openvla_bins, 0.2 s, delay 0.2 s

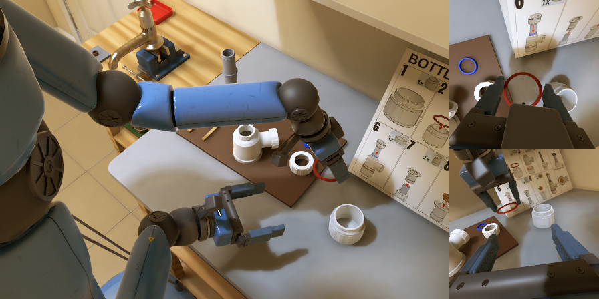R 87 119 911, 94 -15 31, 31 74 -59, 94. L 228 28 957, 45 52 73, 35 65 -68, 71. Camera 884, -9 -61 -79

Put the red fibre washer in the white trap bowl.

128 128 128 128 128 128 255 135 152 109 139 152 153 182
